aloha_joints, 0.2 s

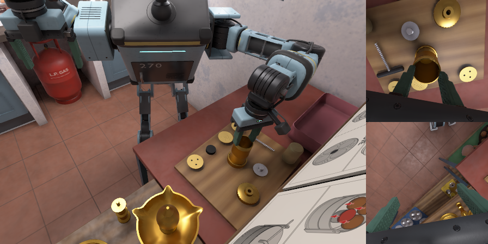R joints 19 136 43 104 138 -95 41, 409 -283 323, 0 0 -100, 0 100 0, 110. L joints 131 43 -84 97 96 -100 -115, 542 230 130, 1 0 -100, 20 -98 1, 45. Torso joints 307. Base. Camera 911 -22 628, -67 11 -74, 11 99 5
[2.283, 0.756, -1.458, 1.686, 1.682, -1.748, -1.999, 0.41, 0.323, 2.380, 0.758, 1.819, 2.414, -1.661, 0.713, 1.00, 0.307, 0.000, 0.000, 0.000]

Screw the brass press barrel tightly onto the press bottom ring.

[2.305, 0.760, -1.495, 1.679, 1.697, -1.721, -2.184, 0.41, 0.326, 2.393, 0.766, 1.792, 2.422, -1.678, 0.705, 1.00, 0.298, 0.000, 0.000, 0.000]
